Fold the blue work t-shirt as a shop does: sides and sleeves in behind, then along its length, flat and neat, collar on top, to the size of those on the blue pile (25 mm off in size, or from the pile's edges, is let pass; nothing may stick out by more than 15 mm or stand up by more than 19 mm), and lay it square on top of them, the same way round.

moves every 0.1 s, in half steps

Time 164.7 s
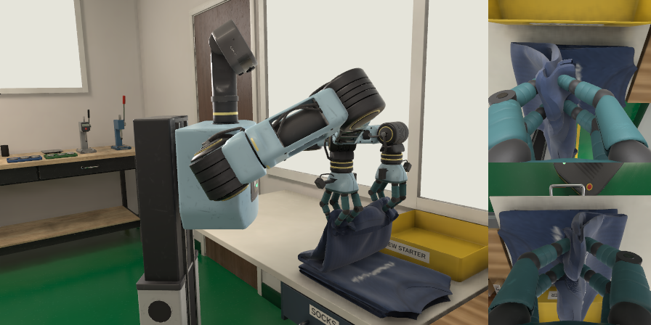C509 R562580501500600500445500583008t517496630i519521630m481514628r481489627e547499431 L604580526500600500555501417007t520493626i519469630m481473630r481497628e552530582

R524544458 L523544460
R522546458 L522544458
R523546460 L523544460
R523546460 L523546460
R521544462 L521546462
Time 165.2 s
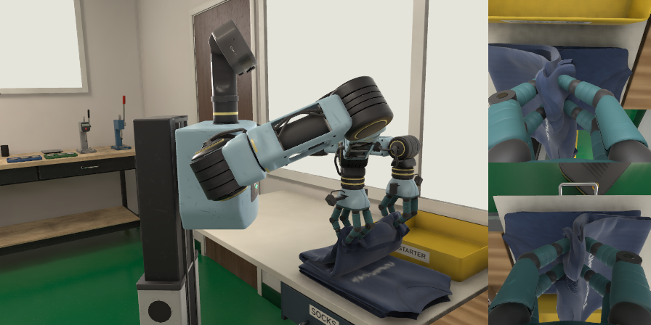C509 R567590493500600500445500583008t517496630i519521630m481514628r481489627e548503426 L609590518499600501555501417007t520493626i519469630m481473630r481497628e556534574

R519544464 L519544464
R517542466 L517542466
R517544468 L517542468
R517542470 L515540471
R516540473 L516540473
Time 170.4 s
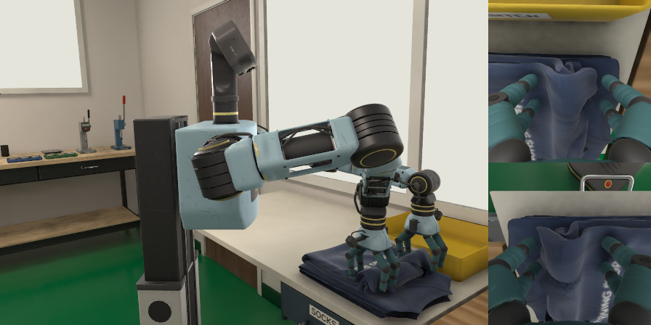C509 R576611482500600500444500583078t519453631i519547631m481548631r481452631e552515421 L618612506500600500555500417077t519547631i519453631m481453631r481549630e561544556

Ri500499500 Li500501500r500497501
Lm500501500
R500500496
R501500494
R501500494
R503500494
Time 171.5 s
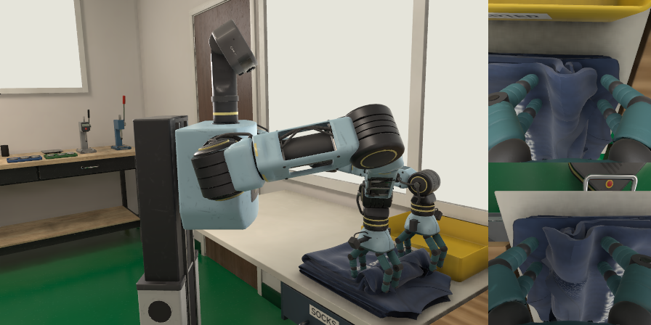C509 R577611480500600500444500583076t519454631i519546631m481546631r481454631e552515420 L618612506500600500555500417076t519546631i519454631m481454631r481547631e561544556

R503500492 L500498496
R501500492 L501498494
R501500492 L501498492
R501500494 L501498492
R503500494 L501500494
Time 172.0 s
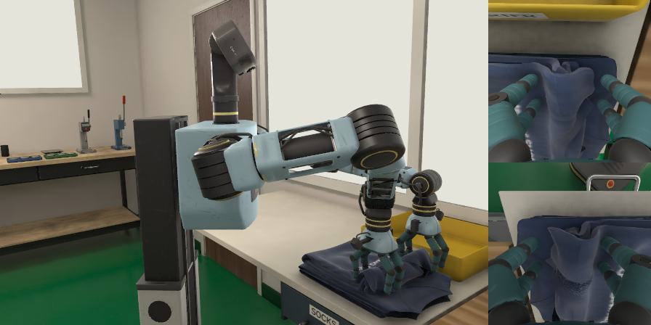C509 R578611478500600501444499583076t519454631i519546631m481546631r481454631e552515419 L618612505500600500555500417076t519546631i519454631m481454631r481547631e561544554

R503500494 L501500494
R501498492 L501500494
R501498492 L501498494
R501498492 L501498494
R501500492 L501498494
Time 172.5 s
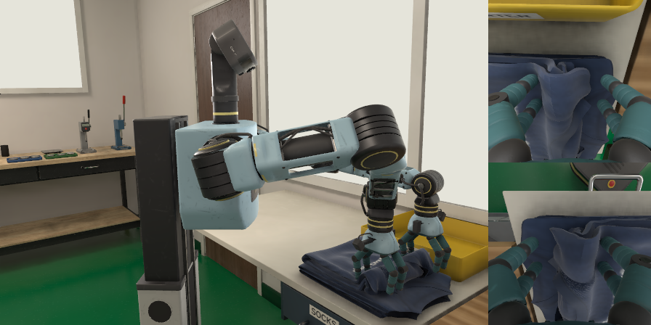C509 R579611477500600501444499583076t519454631i519546631m481546631r481454631e552515418 L619612504500600500555500417076t519546631i519454631m481454631r481547631e561544552

R503500494 L501498494
R503500494 L501498494
R503500494 L501498494
hold
hold
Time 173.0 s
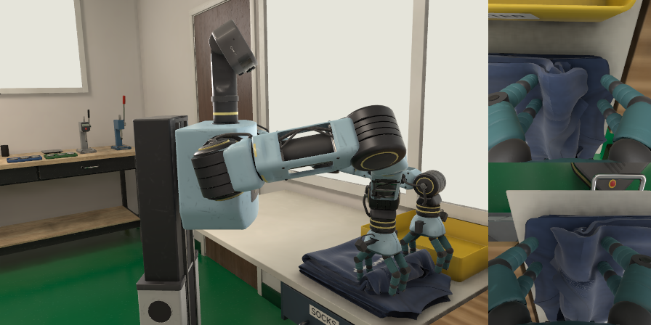C509 R580612476500600500444500583076t519454631i519546631m481546631r481454631e552515417 L620612503500600500555500417076t519546631i519454631m481454631r481547631e562544551

R498498498
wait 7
R496500500t500506500i500495500m500494500r500504500 L496498502498500498500t500494500i500506500m500505500r500495500
R494500503 L494498505
R492500505t500506500i500494500r500504500 L493498507t500494500i500506500m500505500r500495500
R493498507t500505500i500495500m500495500r500504500 L493498507t500495500i500506500m500505500r500495500
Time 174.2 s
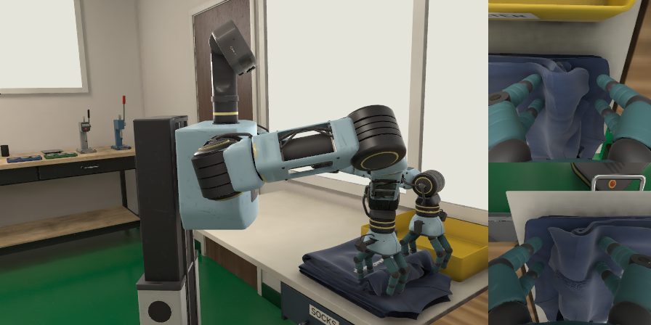C509 R579612476500600500444500583067t519460631i519543631m481542631r481457631e552515417 L620612503501600499555499417066t519540631i519458631m481458631r481543631e561544552

R495498507t500505500i500495500m500495500r500505500 L493500509t500495500i500506500m500505500r500495500
R495498507t500505500i500495500m500495500 L493500507t500495500i500506500m500505500r500495500
R495500507t500505500i500495500m500495500r500505500 L493500507t500495500i500505500m500505500r500495500
R493500507t500505500i500495500m500495500r500505500 L493498507t500495500i500505500m500505500r500495500
R493500507t500505500i500495500m500495500r500505500 L493498507t500495500i500505500m500505500r500495500
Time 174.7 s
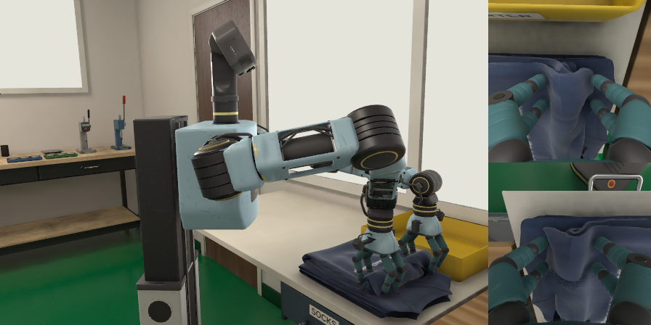C509 R578612478500600500444500583054t519467631i519537631m481536631r481463631e552515418 L619612504501600499555499417052t519533631i519465631m481464631r481536631e561544554

R493498507t500505500i500495500m500495500r500505500 L493498507t500495500i500505500m500505500r500495500
R493498507t500505500i500495500m500495500r500505500 L493498507t500495500i500505500m500505500r500495500
R493498507t500505500i500495500m500495500r500505500 L493498507t500495500i500505500m500505500r500495500
Rt500505500i500495500m500495500r500505500 L493498507t500495500i500505500m500505500r500495500
R495500507t500505500i500495500m500495500r500505500 L493498507t500495500i500505500m500505500r500495500
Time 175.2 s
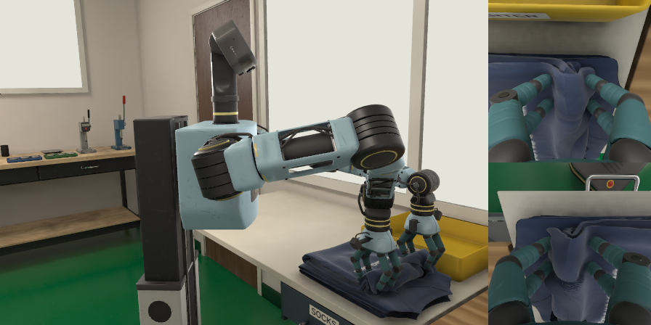C509 R577612479500600500444500583040t519474631i519531631m481529631r481469631e552515419 L618612506501600499555499417039t519526631i519471631m481471631r481529631e561544557

R495500507t500505500i500495500m500495500r500505500 L493498507t500495500i500505500m500505500r500495500
R493500507t500505500i500495500m500495500r500506500 L493498507t500495500i500505500m500505500r500495500
R493498507t500505500i500495500m500495500r500506500 L493500507t500495500i500505500m500505500r500495500
R493498507t500505500i500495500m500495500r500506500 L493500507t500495500i500505500m500505500r500495500
R493498507t500505500i500495500m500495500r500506500 L493500507t500495500i500505500m500506500r500495500
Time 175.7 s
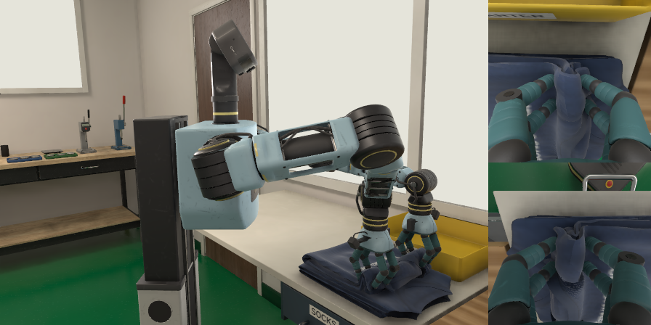C509 R576612480500600500444500583026t519482631i519524631m481523631r481477631e552515420 L617612507501600499555499417026t519519631i519477631m481477631r481523631e560544559

Rt500505500i500495500m500495500r500506500 L493498507t500495500i500505500m500506500r500495500
R492500505t500505500i500495500m500495500r500506500 L495498507t500495500i500505500m500506500r500495500
R494500505t500505500i500494500m500495500r500506500 L494498505t500495500i500506500m500506500r500495500
R494500505t500505500i500494500m500494500r500507500 L494498505t500494500i500506500m500506500r500494500
R494500505t500506499i500493499m500494499r500507499 Lt500494499i500507499m500507499r500494499
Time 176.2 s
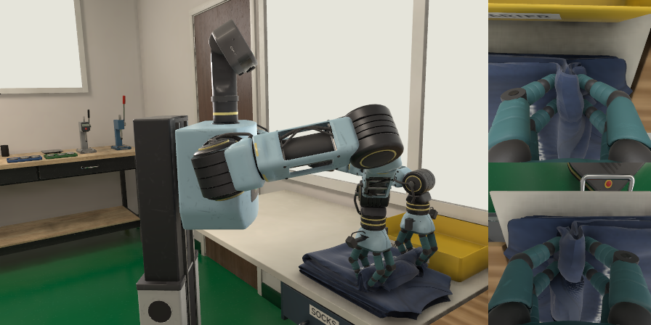C509 R576612482500600500444500583017t519487632i519520632m481519632r481482632e552515421 L616612509501600499555499417017t519514632i519480632m481483632r481518632e560544560

R496498502498502500500t500506499i500493499m500493499r500508499 L494498503t500493499i500508499m500507499r500493499
Rt500502499i500492499m500493499r500509499 Lt500498499i500509499m500508499r500493499
R498500500i500497499m500493499r500506499 Li500504499m500508499
Rt500505498i500492497m500493497r500508497 L498500500t500497499i500505498m500504498r500497499
Rt500510497i500486495m500486495r500514494 Lt500492498i500511496m500510496r500491497
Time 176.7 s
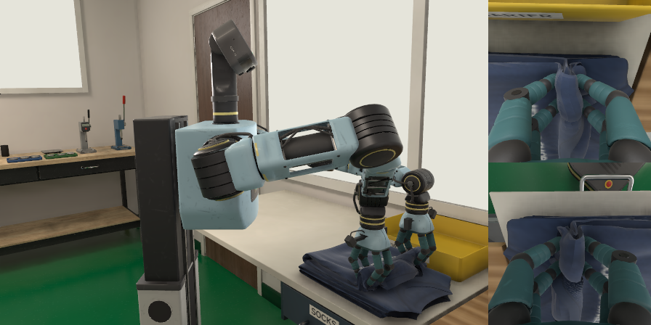C509 R575612482500600499445500584015t519488632i519519632m481517632r481485633e552515422 L616611509501600499555499417016t519513632i519481633m481485633r481516632e560544561

Rt500514495i500480492m500481492r500520491 Lt500488495i500518493m500516492r500485493
Ri500480492m500481492r500519491 Lt500486494i500522491m500520491r500481491
Lr500482492
hold
Li500520492
hold
R496500500 L496500502
R494502503 L496502504
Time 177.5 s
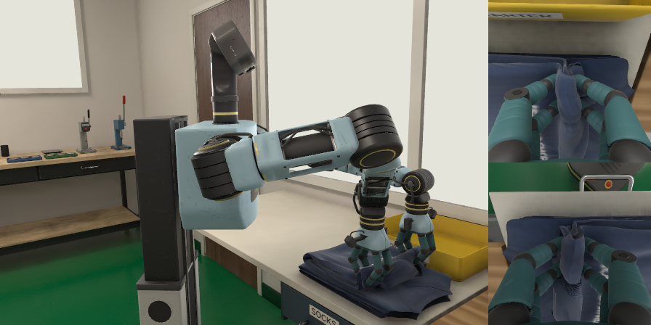C509 R575612482500600499445500583012t519490631i519518632m481515631r481487632e552515422 L616612509501600499555499417010t519510631i519483632m481486632r481514631e560544561

R494504505 L494504505
R495504507 L495504507
R495502507 L493504507
R495502507t500512495
R494502505 L494502505
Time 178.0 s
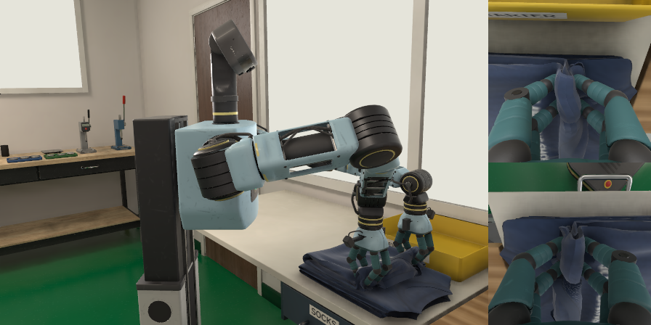C509 R575612483500600499445500584011t519490631i519518632m481515631r481487632e552515423 L615612510501600499555499417010t519510631i519483632m481486632r481514631e559544562

R494504505 L494504505
hold
hold
R498502500
R498504500
L496504502
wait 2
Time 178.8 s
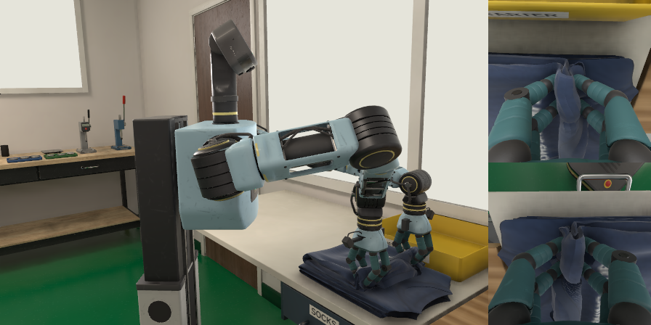C509 R574613484500600499445500584011t519490631i519518632m481515631r481487632e552516424 L615613510501600499555499417010t519510631i519483632m481486632r481514631e559544563

hold
L498504502
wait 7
Rt500507496i500486494m500487494r500513494 Lt500493497i500515494m500514494r500488495
R498502498t500493499i500499498m500502498r500497498 L498504500t500507500i500500498m500498498r500503499
R500502496t500479500i500513500m500515500r500483500 L500504498t500520500i500486499m500484499r500517500
R501502494t500478500i500516500m500518500r500480500 L500502496t500522499i500483499m500480499r500519500
R503500492t500480500i500517500m500518500r500481500 L501500494t500520499i500482500m500480500r500519500
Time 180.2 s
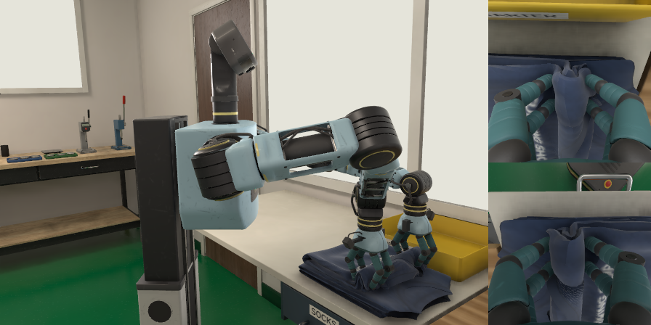C509 R575613483500600499445500584042t518470631i519528631m481528631r481472631e552516423 L615613510500600499555499417042t519530631i519472631m481472631r481528631e559544562

R503500492t500492500i500509500m500510500 L501498492t500509500i500491500m500489500r500511500
R503498492t500498500i500503500m500504500r500496500 L501498490t500502500m500496500r500504500
R503500492r500501500 L503498492r500499500
R503500492t500502500i500497500m500497500r500503500 L503500492
R503504492t500505499i500491499m500491499r500508499 L503502492t500499500r500499500
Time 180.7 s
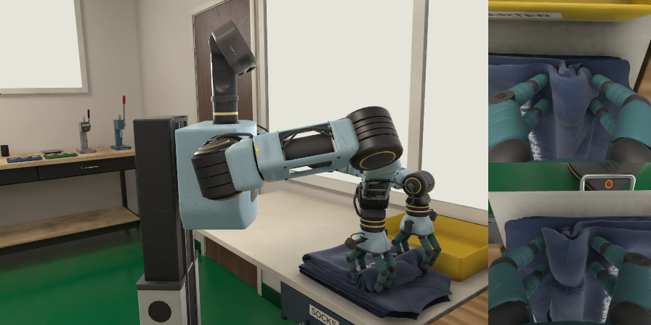C509 R576613482500600500445500584051t518466631i519533631m481533631r481466631e552516422 L616613509500600499555499417053t519535631i519466631m481466631r481534631e560544560

R503506492t500501500i500501500m500499500r500501500 L503504492
R503506490i500502500m500502500r500499500 L503506492i500501500
R503506490 L503506492
R503506490t500499500i500503500m500503500 L503506492m500501500
R503508490m500502501 L503504490
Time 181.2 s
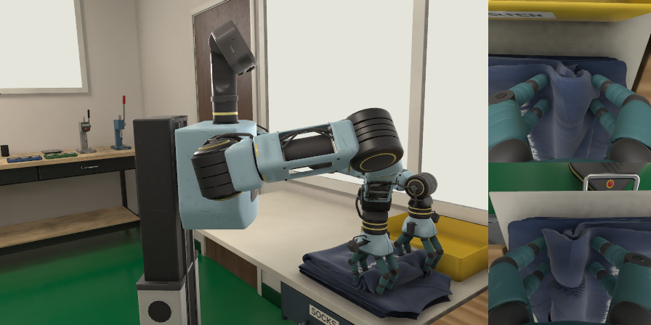C509 R576614480500600500445500584052t518467631i519534631m481534631r481467631e552517421 L617614507500600500555499417052t519534631i519466631m481465631r481534631e560545558

R503506492 L503502490
R503506492 L503502490
R503504492i500499500m500499500 L503504492
Ri500498500m500498500 Li500502500m500502500
Ri500497500m500497500 Lm500503501
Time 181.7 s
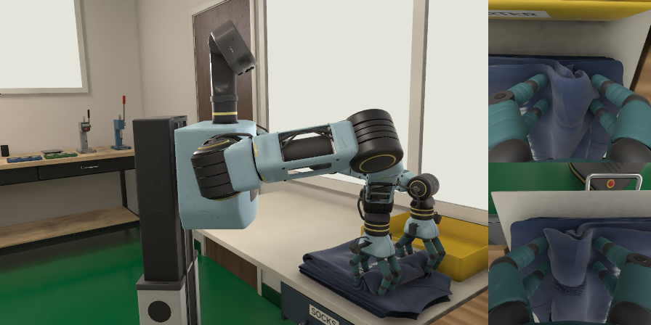C509 R577615479500600500445500584054t518467631i519537631m481537631r481467631e552517420 L618614506500600500555500417053t519534631i519465631m481465631r481534631e561545555

Ri500496500m500496500 L500502496i500503500
Rm500495500
Ri500495500m500494500 Lm500504500
Li500504500m500505500
Ri500495500m500493499
Ri500495500
Ri500495500m500493499 Lm500505499
Ri500495500 Li500504499m500505499
Rm500495500 Lm500505499
hold
Li500503500
Rm500497500
hold
Rm500498500 Li500502500
hold
Lm500502500
Li500501500
Ri500497499m500499500
hold
Rm500499501 Li500501501m500501501
R500502496t500498500i500500499m500501501r500498500 Lt500502500i500498501m500499501r500502500
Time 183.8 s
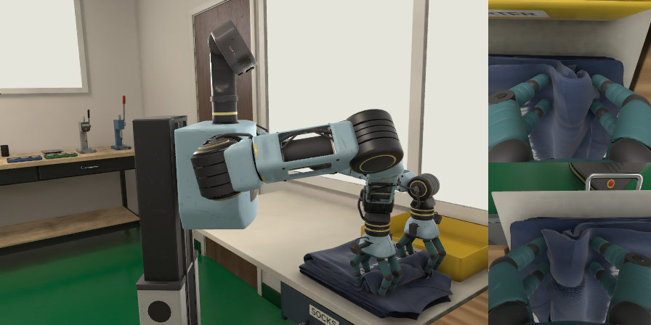C509 R577615479500600500445500584050t518466631i519533631m481533631r481467631e552517420 L618614506500600500555500417051t519534631i519467631m481467631r481534631e561545555

R500498496500498498500t500489500i500510500m500511501r500489500 L498498498500500500500t500510500i500488501m500489501r500510500
R500494496502498500500i500513500m500513500 L498494496502500502500t500510500i500487500m500487500
R501490494504498502500i500513501m500514500 L500490496504500504500i500486499m500486499
R501484494506500503500i500510500m500512499 L501486494506500503500i500490499m500488499r500504500
R503480492506500503500i500507500 L503482492506500503500i500493499m500492499
